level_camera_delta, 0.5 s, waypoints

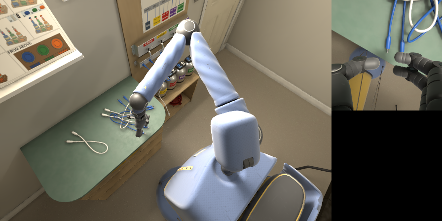R -104 1041 426, 1 100 1, 27 -1 96, 27, tips 0 -25 159, 15 24 160, -15 24 160. Base. Camera 1950, 4 88 48, 100 -5 0

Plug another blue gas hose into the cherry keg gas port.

R473580511500500500498t500501500i500500500m500498499 B500500500
